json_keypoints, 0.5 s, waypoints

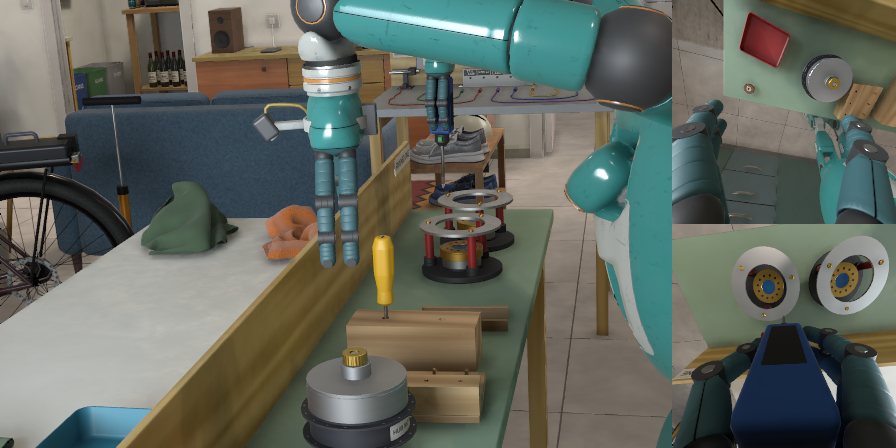R 356 -623 260, 0 0 -100, 23 97 1, 35, tips 0 -26 145, 12 27 146, -12 27 146. L 477 401 330, -1 0 -100, 0 -100 0, 126, tips 0 75 145, 12 -74 147, -12 -74 147. Base. Camera 385 1495 637, 9 -96 -26, -100 -7 -7
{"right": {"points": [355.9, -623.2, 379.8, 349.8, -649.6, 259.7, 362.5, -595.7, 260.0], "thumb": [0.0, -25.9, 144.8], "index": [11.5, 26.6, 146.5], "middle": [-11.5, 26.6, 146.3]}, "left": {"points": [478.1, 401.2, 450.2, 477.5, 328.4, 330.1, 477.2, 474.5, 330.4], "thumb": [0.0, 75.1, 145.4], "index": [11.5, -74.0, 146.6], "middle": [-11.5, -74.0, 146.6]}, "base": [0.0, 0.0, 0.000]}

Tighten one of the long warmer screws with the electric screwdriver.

{"right": {"points": [354.2, -673.7, 369.0, 350.1, -693.6, 249.0, 359.3, -654.2, 249.0], "thumb": [0.0, 4.7, 130.5], "index": [11.5, -0.4, 137.3], "middle": [-11.5, 1.0, 137.6]}, "left": {"points": [477.9, 401.6, 450.5, 477.3, 328.8, 330.3, 477.0, 474.9, 330.6]}}
